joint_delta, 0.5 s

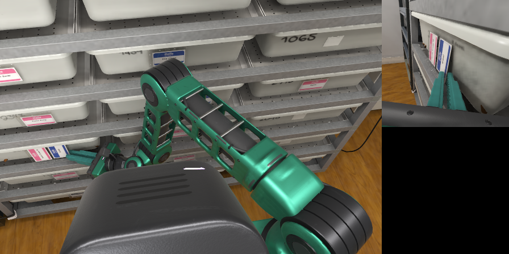R joints -31 84 4 94 -54 -56 117, 769 513 16, 47 84 -28, 87 -49 0, 8. Camera 104 233 1054, 57 -12 -81, -18 -98 3

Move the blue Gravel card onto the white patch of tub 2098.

R500501499499498503499492
